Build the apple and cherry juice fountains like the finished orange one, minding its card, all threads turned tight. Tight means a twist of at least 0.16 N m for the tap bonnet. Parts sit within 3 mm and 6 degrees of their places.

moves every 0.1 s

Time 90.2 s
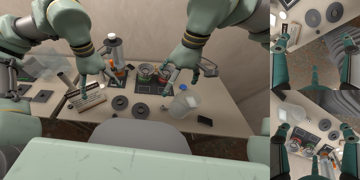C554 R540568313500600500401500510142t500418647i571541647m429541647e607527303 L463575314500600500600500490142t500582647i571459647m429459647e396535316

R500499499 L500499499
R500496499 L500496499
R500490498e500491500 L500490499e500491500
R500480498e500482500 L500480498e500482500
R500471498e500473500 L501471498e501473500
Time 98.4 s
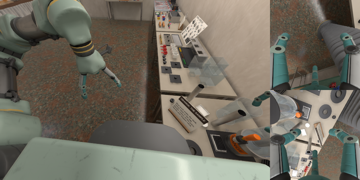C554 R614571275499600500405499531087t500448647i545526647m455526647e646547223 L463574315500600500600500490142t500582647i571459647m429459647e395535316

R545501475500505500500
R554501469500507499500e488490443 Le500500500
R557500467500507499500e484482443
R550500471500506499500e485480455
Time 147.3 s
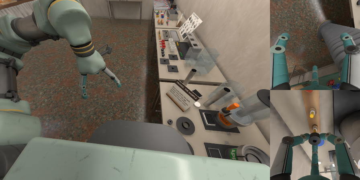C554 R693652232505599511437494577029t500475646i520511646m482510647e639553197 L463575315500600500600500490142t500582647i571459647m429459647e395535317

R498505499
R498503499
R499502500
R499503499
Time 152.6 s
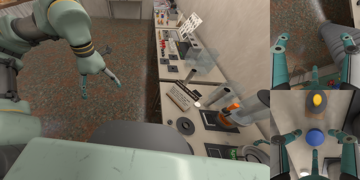C554 R695668253500600500419500558081t500451646i542525647m458525647e645561238 L463575315500600500600500490142t500582647i571459647m429459647e395535316

hold
hold
R498498499
hold
hold
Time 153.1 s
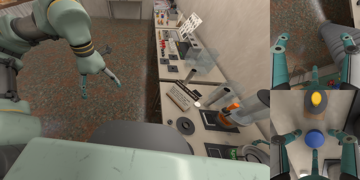C554 R695670253500600500419500558081t500451646i542525647m458525647e645563239 L463575315500600500600500490142t500582647i571459647m429459647e395535316

R499498499
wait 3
Rt500505500i496497500m504497500
hold
Rt500505500i496497500m504497500
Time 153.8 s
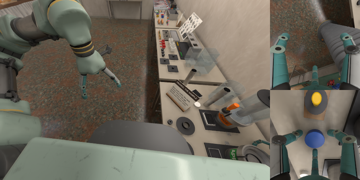C554 R695670253500600500419500558075t500455647i540523647m461523647e645563239 L463575315500600500600500490142t500582647i571459647m429459647e395535316

Rt500505500i496497500m505497500
Rt500505500i495498500m505497500
Rt500505500i495498500m505497500
Rt500505500i495498500m505497500
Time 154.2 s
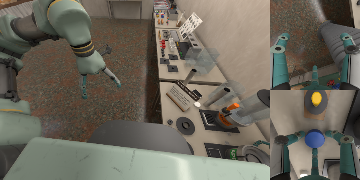C554 R695670253500600500419500558063t500460647i535520647m466520647e645563239 L463575315500600500600500490142t500582647i571459647m429459647e395535316

Rt500505500i495497500m505497500
Rt500505500i495497500m505497500
Rt500505500i495497500m505497500
Rt500499500i495497500m501500500
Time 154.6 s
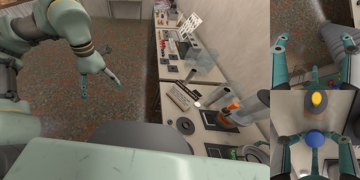C554 R695670253500600500419500558053t500465647i530518647m470517647e645563239 L463575315500600500600500490142t500582647i571459647m429459647e395535316

Rt500504499i495497498m506497498
Rt500509497i489494496m512493495
Rt500515496i484491494m518489493
R499495499t500515495i483490493m518489493
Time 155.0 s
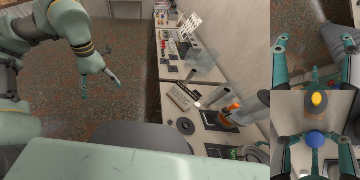C554 R695670253500600500419500558051t500466646i529517647m471517646e645563239 L463575315500600500600500490142t500582647i571459647m429459647e395535316

R499487499t500514496
R498475498e504483480
R497461499e504476465
R496449499500500500500e502474454
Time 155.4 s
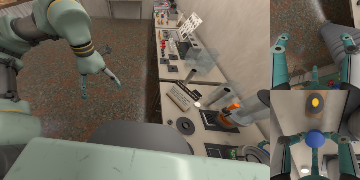C554 R695662253500600500419500558050t500466646i528517646m471516646e646558232 L463575315500600500600500490142t500582647i571459647m429459647e395535316

R495439498e500474450
R494434497e496476452 Le501500501
R490432496
R483436495
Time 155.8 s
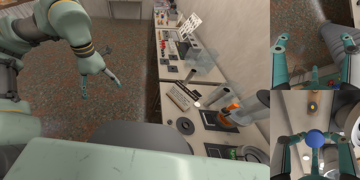C554 R692641253500600500419500559050t500466646i528517646m471516646e645550215 L463575315500600500600500490142t500582647i571459647m429459647e395535316

R471446493
R457460490
R445477488
R438489486
